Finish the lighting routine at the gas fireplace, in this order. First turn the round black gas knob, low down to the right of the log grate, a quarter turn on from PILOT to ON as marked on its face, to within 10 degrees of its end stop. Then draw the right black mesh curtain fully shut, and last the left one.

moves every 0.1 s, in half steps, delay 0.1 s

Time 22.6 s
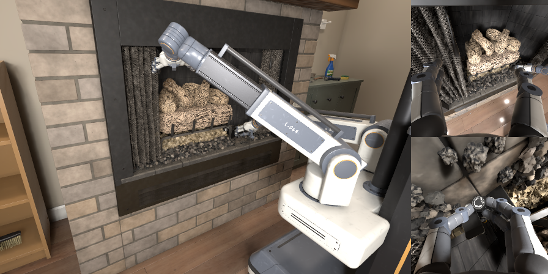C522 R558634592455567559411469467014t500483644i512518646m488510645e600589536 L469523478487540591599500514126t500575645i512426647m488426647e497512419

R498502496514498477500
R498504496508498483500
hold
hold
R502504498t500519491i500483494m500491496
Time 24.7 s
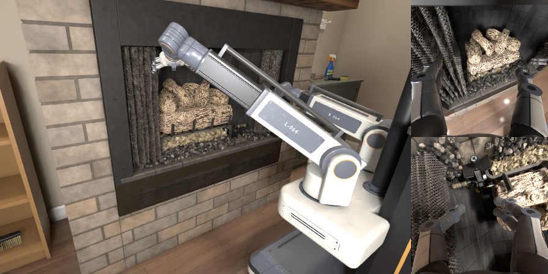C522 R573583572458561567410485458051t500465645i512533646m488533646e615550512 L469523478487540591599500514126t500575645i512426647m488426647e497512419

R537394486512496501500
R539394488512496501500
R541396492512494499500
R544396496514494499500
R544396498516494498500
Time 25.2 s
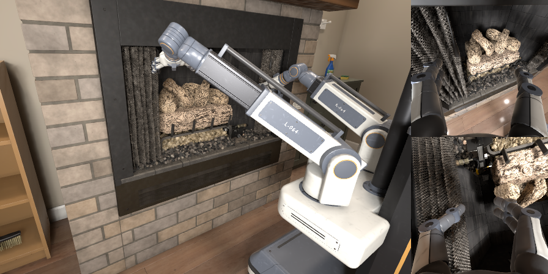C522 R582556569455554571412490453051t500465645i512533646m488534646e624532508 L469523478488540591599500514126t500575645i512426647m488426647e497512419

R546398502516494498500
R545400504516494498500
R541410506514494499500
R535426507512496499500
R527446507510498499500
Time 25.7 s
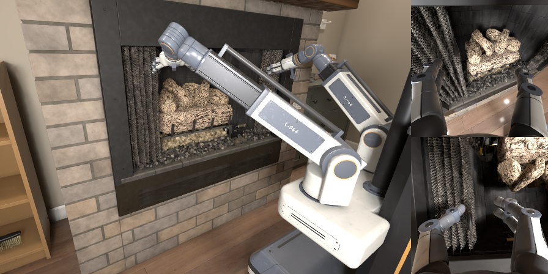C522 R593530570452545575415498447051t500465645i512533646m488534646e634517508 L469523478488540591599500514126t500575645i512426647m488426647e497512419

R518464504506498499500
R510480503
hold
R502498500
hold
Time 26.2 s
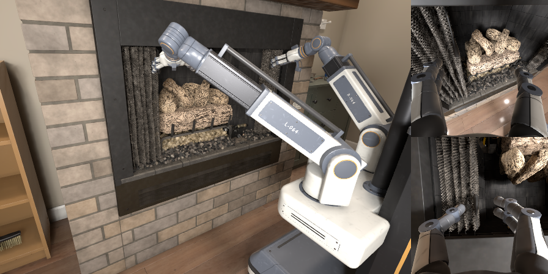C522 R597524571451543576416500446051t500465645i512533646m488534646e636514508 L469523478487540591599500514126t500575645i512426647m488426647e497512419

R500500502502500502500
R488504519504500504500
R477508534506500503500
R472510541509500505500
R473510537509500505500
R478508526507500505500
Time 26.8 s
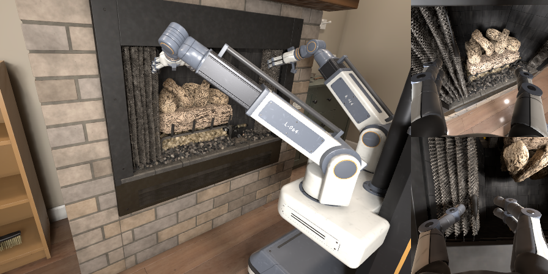C522 R592526578450537578416500446051t500465645i512533646m488534646e632518514 L469523478487540591599500514126t500575645i512426647m488426647e497512419

R479504512504500504500
R480502498
R477498488
R463496475
R446498463
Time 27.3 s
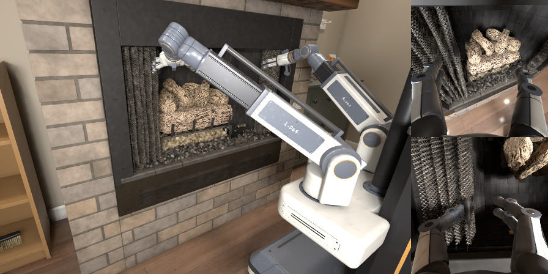C522 R584527579450534579416500446054t500463645i512533646m488534646e626520513 L469523478487540591599500514126t500575645i512426647m488426647e497512419

R429498453t500503500
R418498446
R414498442t500504500
R414498442
R414498442t500505499
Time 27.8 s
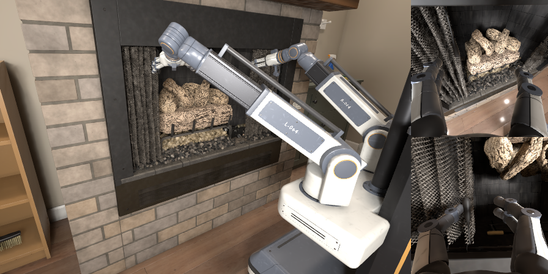C522 R566527567450534579416501446053t500463646i512533646m488534646e609520503 L469523478487540591599500514126t500575645i512426647m488426647e497512419

R414498442
R414498444
R414498444t500504500
R416498442t500504500
R416498442
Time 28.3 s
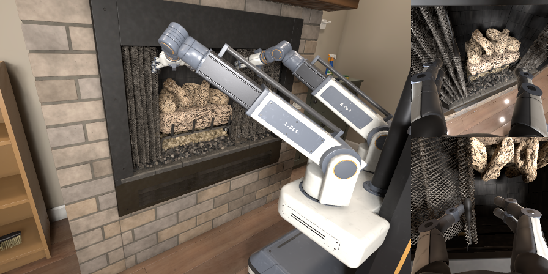C522 R542527552450534580416501446052t500465645i512533646m488534646e590519492 L469523478487540591599500514126t500575645i512426647m488426647e497512419

R418496446
R425498449
R438498458
R450498465
R463498473
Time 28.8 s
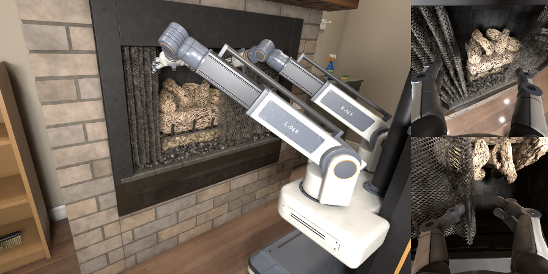C522 R522527538450534580416501446051t500465646i512533646m488534646e573518483 L469523478487540591599500514126t500575645i512426647m488426647e497512419

R474498482
R485496487t500503499
R489496491
hold
Rt500508499
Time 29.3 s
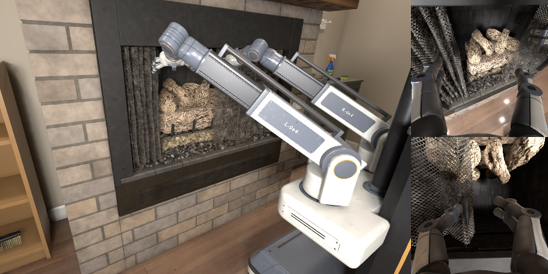C522 R518527536450534580415501447056t500460646i512533646m488534646e569517481 L469523478487540591599500514126t500575645i512426647m488426647e497512419

R498498496t500510499
Rt500511499
R500498496 L500498502
R508498497t500512498 L494502519502502502500
R518496498t500513498 L487506535506502501500
R533494489498498500500t500512498 L484508542508500501500
R544492482496500498500 L484506538508498501500
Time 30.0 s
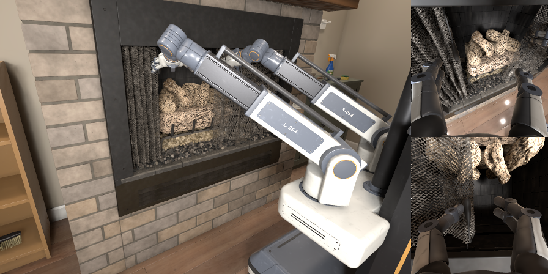C522 R520527536450534579416501446049t500467645i512533646m488534646e573517480 L467524483488538592599500513126t500575645i512426647m488426647e495514424

R557494490494502497500t500501500 L493506535508500501500
R567500508493504495500t500494501 L503504530508500501500
R580504518491504495500t500492501 L517500527
R590504521491504495500 L531498525
R596506521489504493500t500496501 L547496530
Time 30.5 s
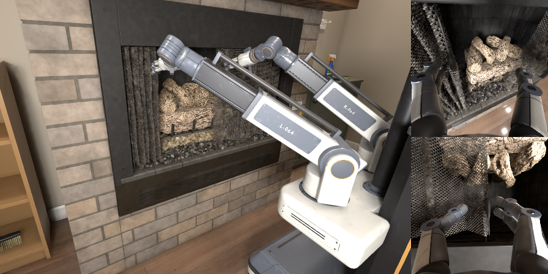C522 R539527536453541578415500448050t500466645i512533646m488534646e588515481 L468525493487533594599500514126t500575645i512425646m488426647e497518429

R596506521489502493500 L562496538
R595508523489502493500 L575496549
R595508523489502493500 L583496552i500504502
R595508525487500493500 L586498554i500505502
R591510527489498493500 L584498554i500506502
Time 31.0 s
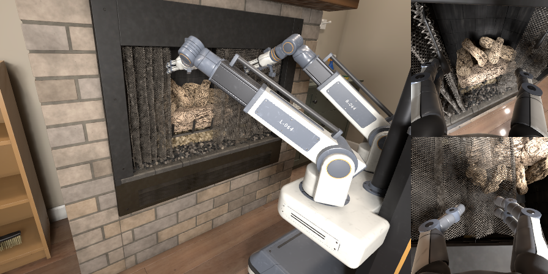C522 R562530541456551574414501449052t500464646i512533646m488534646e608514487 L484525503487532594599500514126t500575645i512423645m488425646e514519439

R577510525491496493500 L584496554m500502501
R560506522491496495500 L583496552i500506503
R542504518 L583498552i500506502m500501500
R527502513498498498500 L581498552i500506503
R515500505 L581498552
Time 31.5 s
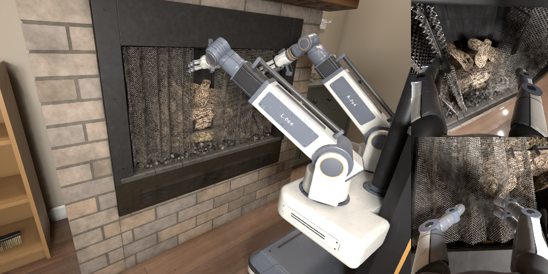C522 R578533547456558569416500446052t500464646i512533646m488534646e619514493 L506525517487532594599500514126t500575645i512425646m488426647e533520449

R506498501 L583498552i500506502
L581498552
L577498549
L564498542
L553498533
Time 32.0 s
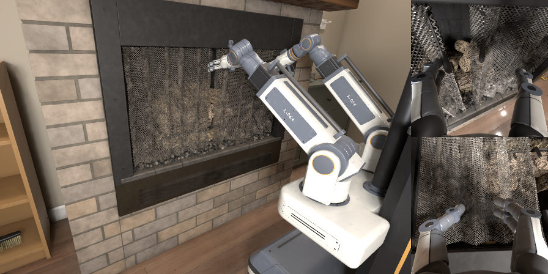C522 R579533547456558568416500446052t500464646i512533646m488534646e620514493 L527525530487532594599500514126t500575645i512427647m488427646e549521459

L541498524
L530498517
L519498512
L513498509
hold
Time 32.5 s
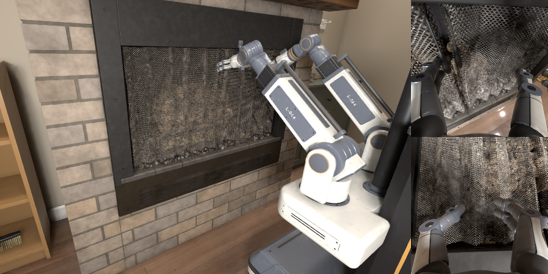C522 R579533547456558568416500446052t500464646i512533646m488534646e620514493 L534525535487532594599500514126t500575645i512423645m488425646e555521462

hold
Li500510504m500502501
hold
Li500511505m500503502
Li500512505
L502498498i500513505m500504502
L497498488
L498498476498502500500i500514505m500504502
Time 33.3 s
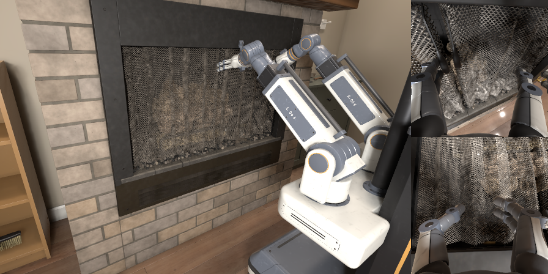C522 R579533547456558568416500446052t500464646i512533646m488534646e620514493 L534525535487532594599500514126t500575645i512425646m488426647e554521461

L504500463494502499500m500501500
L508510455488502499500m500499499
L503524451484500500500i500498499
L501538450480500498500i500492497
L503546447474500497500i500491497
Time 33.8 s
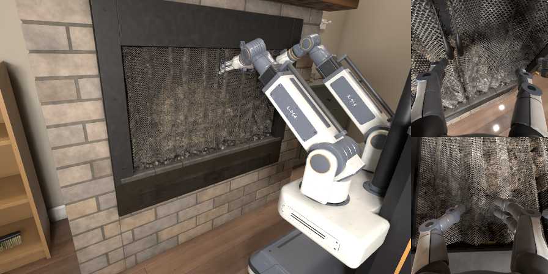C522 R579533547456558568416500446052t500464646i512533646m488534646e620514493 L535529525487541591599500514126t500575646i512435650m488427647e555521454

L503548445470500497500
L505546447467500495500i500496499
L504538455469500495500i500498499
L505530465476500496500
L503520474482500498500
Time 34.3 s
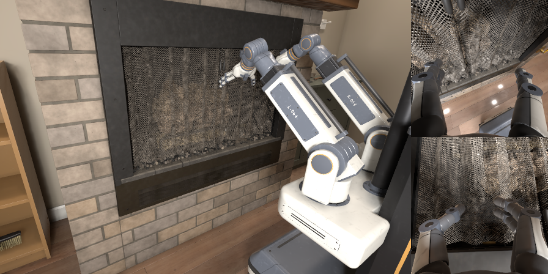C522 R579533547456558568416500446052t500464646i512533646m488534646e620514493 L536543511489564576599500514126t500575645i512426647m488426646e555520450

L502512482488500497500
L501506490492500499500
hold
hold
hold
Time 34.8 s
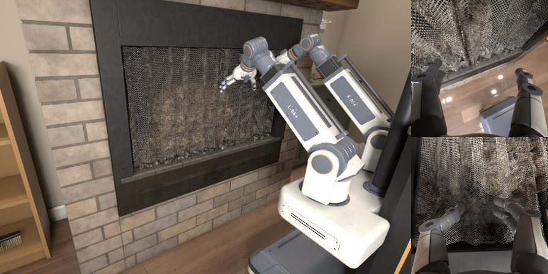C522 R579533547456558568416500446052t500464646i512533646m488534646e620514493 L536545508490569572599500514126t500575645i512426647m488426646e555520450

hold
hold
hold
hold
hold
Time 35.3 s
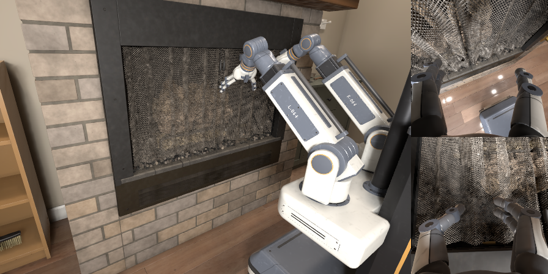C522 R579533547456558568416500446052t500464646i512533646m488534646e620514493 L536545508490569572599500514126t500575645i512426647m488426646e555520451

hold
hold
hold
hold
hold
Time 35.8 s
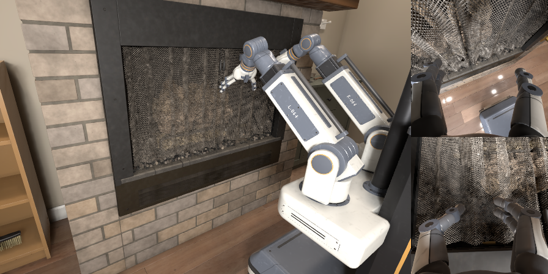C522 R579533547456558568416500446052t500464646i512533646m488534646e620514493 L536545508490569572599500514126t500575645i512426647m488426646e555520451

done
